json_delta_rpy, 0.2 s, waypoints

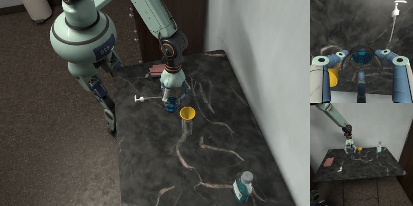R 540 -102 853, 1 -14 -99, -18 97 -14, 71, tips 0 -44 146, 39 23 146, -37 21 146. Camera 938 -611 1692, -42 43 -80, 80 59 -10

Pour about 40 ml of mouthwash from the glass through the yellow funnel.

{"arm": {"position": {"x": 5.5, "y": -5.3, "z": 52.4}, "rotation": {"roll": -8.3, "pitch": -1.0, "yaw": -0.4}, "grip": 0.40, "thumb": {"thumb_x": 0.0, "thumb_y": 13.6, "thumb_z": -2.8}, "index": {"index_x": -17.8, "index_y": -10.7, "index_z": -3.9}, "middle": {"middle_x": 16.8, "middle_y": -9.4, "middle_z": -4.7}}}
